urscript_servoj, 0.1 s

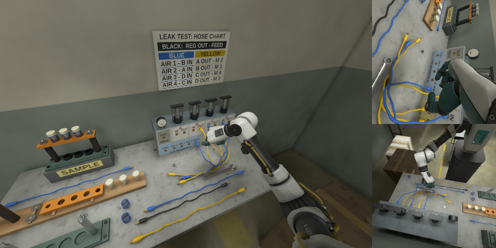R joints 21 47 112 66 -84 -59, 506 -361 1022, 43 -23 -87, 33 94 -9, 18, tips 17 24 107, 17 70 108, 6 44 74, -10 41 66, -21 39 60. Torso joints 378. Base. Head -22 33. Camera 84 -39 1498, 76 -31 -56, -38 -93 0
servoj([0.3643, 0.8136, 1.9617, 1.1451, -1.4642, -1.0358])
rq_move(206)
set_thumb([0.017, 0.024, 0.107])
set_index([0.017, 0.070, 0.108])
set_middle([0.006, 0.044, 0.074])
set_ring([-0.010, 0.041, 0.066])
set_little([-0.021, 0.039, 0.060])
set_torso([0.378])
set_base([0.000, 0.000, 0.0000])
set_head([-0.3847, 0.5779])

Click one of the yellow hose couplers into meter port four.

servoj([0.2340, 0.8295, 2.0995, 0.9439, -1.4709, -0.7419])
set_thumb([0.016, 0.023, 0.107])
set_index([0.016, 0.070, 0.108])
set_ring([-0.010, 0.040, 0.065])
